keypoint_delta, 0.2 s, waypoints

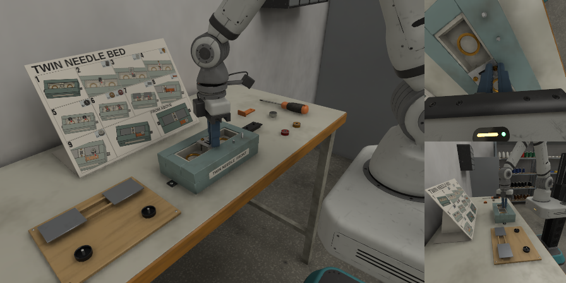R -8 355 636, 0 100 0, 33 0 -94, 8. Base. Camera 1229, -2 49 87, 100 4 0

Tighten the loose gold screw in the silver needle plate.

R500500500511500509488500492
